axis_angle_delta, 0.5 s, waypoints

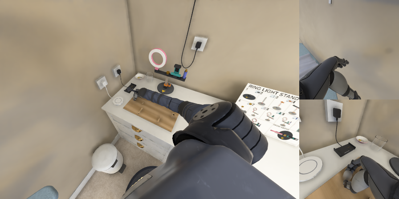R 640 -351 29, 27 30 -92, 73 -68 -1, 23, tips 15 28 124, 24 66 125, 6 65 125, -10 40 65, -21 39 58. L 428 501 429, 76 -21 -61, -26 -96 0, 96, tips 15 12 123, 21 -106 124, 4 -106 125, -13 -107 122, -28 -104 102. Base. Head -42 49. Camera 108 -52 704, 48 -43 -76, -67 -74 0

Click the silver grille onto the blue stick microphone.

right position: 0.0 -0.1 1.9; gripper: 0.7; thumb: 0.1 1.5 -0.4; index: -0.1 -1.0 -0.2; middle: 0.0 -0.7 -0.2; ring: 0.0 0.0 -0.6; little: 0.1 0.0 -0.5
left position: 0.0 0.0 0.0; thumb: 0.0 0.0 0.0
base: 0.0 0.0 0.0
